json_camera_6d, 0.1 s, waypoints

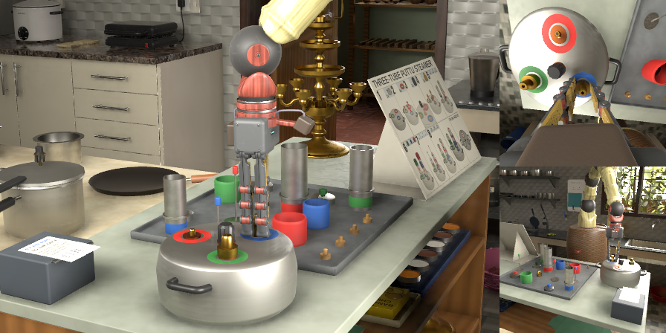R 15 89 1373, 2 97 25, 30 -25 92, 30. Base. Camera 571, -1 -96 -26
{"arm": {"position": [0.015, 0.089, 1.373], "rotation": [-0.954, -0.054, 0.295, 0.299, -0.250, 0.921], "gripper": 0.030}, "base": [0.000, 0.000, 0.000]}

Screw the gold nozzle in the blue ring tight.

{"arm": {"position": [0.015, 0.088, 1.374], "rotation": [-0.562, -0.207, 0.801, 0.826, -0.172, 0.536], "gripper": 0.016}, "base": [0.000, 0.000, 0.000]}
